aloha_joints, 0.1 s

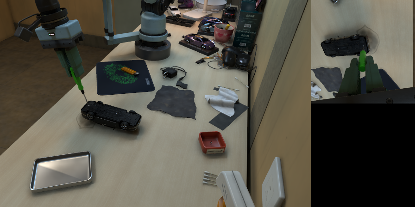R joints 58 39 100 13 93 170, 302 -390 154, 17 17 -97, -71 -66 -24, 14. Camera 901 -485 484, -70 40 -60, 47 88 4
[1.013, 0.678, 1.741, 0.235, 1.628, 2.959, 0.15]

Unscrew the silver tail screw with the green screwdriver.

[1.020, 0.683, 1.763, 0.235, 1.628, 2.960, 0.06]
